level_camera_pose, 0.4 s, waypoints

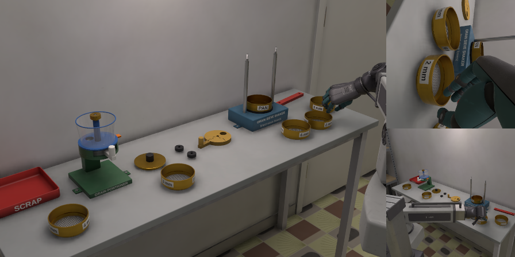R 520 702 1609, -9 78 62, -99 0 -15, 20, tips 15 30 122, 21 65 123, 4 65 123, -12 66 120, -27 68 108. Camera 765, 0 44 90, 100 0 0
R630676652491578562401500485020t500500500i500500500m500500500r500500500l500500500

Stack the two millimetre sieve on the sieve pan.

R630676652491579561401501485017t500502500i500498500r500497500l500498500
